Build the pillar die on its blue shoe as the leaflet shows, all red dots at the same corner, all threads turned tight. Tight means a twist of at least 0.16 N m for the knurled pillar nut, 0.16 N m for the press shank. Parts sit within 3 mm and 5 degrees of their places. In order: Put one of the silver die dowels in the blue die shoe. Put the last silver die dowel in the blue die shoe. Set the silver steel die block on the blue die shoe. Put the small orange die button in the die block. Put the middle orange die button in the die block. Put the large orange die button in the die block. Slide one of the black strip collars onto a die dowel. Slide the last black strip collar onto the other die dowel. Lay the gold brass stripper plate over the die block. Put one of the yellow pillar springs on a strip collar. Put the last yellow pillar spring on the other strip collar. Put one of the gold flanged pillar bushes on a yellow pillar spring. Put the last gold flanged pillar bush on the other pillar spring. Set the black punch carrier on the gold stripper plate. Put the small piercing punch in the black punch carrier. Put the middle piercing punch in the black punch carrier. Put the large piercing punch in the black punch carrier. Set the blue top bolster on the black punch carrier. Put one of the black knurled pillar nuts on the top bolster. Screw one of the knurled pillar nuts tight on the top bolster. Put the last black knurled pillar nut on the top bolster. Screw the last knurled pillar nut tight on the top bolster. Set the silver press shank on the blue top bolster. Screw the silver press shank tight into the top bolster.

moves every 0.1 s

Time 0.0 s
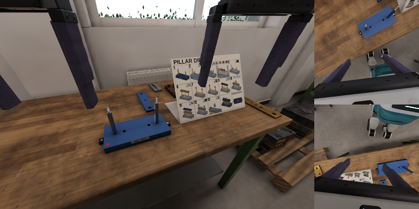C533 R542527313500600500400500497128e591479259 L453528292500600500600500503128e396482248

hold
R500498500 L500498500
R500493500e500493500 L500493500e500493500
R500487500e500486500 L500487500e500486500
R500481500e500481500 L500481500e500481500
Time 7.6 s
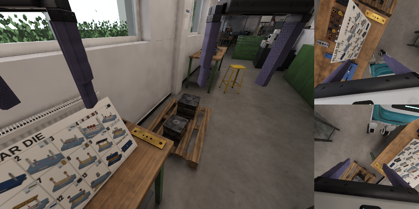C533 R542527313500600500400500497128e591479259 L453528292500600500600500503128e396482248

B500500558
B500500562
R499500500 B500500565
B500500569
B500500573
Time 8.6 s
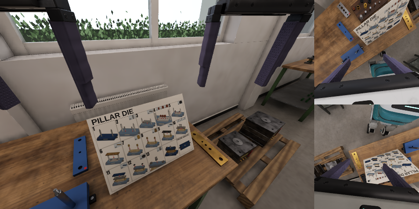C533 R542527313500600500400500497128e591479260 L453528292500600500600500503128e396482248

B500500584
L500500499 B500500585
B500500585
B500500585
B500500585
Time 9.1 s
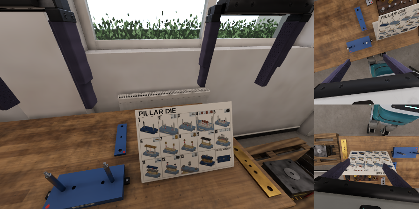C533 R542527313500600500400500497128e591479260 L453528292500600500600500503128e396482248

B500500584
B500500582
B500500580
B500500579
B500500576
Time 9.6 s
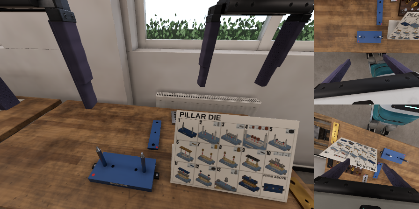C533 R542527313500600500400500497128e591479260 L453528292500600500600500503128e396482248

B500500573
B500500570
B500500567
B500500563
B500500559
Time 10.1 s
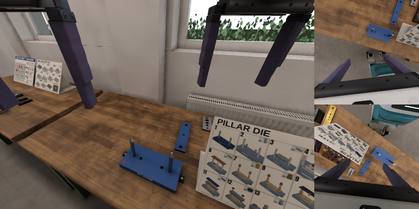C533 R542527313500600500400500497128e592479258 L453528292500600500600500503128e397482250

B500500554
B500500549
B500500545
R501500500 B500500540
B500500535
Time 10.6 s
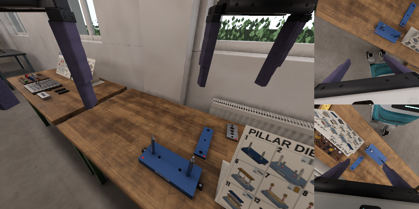C533 R542527313500600500400500497128e591479258 L453528292500600500600500503128e397482250

L501500501 B500500529
B500500523
B500500518
R501500499 B500500512
B500500506
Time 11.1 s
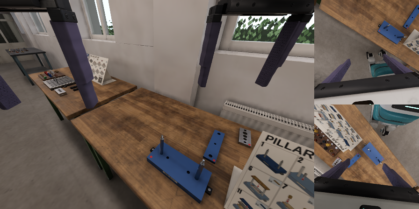C533 R542527313500600500400500497128e591479259 L453528292500600500600500503128e397482249

hold
hold
hold
R501501502500501501500
R505502508500502502500
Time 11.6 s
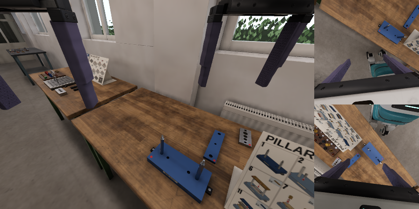C533 R543527314499600500400499498128e591479259 L453528292500600500600500503128e396482248

R511505516501505504500e512511508
R518509524502508507500e520519512
R526514531502511509500e526526514
R535519537501515510500e529531514
R546526540501518511500e533537512
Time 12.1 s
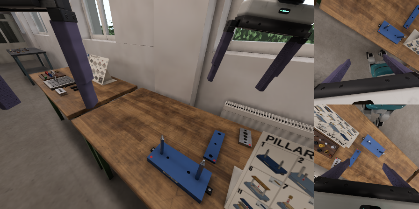C533 R554533328486599503402486515128e602490266 L453528292500600500600500503128e396482248

R558535540501522511500e536544508
R572545537500527509500e537548502
R584554530498530507500e535550497
R595563518497533505500e535551488
R603570502496535503500e533548480
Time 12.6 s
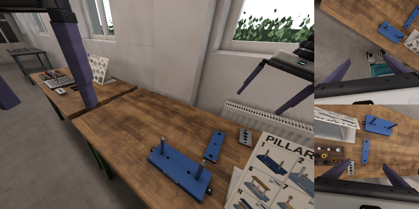C533 R601564345474596512431473567128e622516266 L453528292500600500600500503128e396482248

R608572485494535500500e528544472
R609571467493534497500e525542468
R605566452492533494500e521534464
R597558441491531493500e516525463
R584547435491527492500e513520465
